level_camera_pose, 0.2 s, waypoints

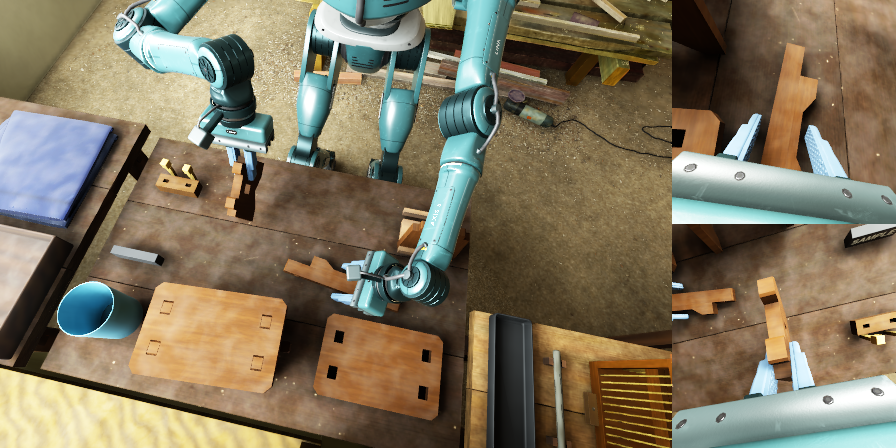R -157 552 347, -6 96 -26, -98 0 21, 16. L 35 688 168, -57 79 20, 34 1 94, 57. Base. Camera 1397, 3 92 40, 100 -3 0
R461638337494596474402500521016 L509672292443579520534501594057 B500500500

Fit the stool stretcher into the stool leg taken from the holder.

R461638337494596473402500521000 L509672292443580521533499594014
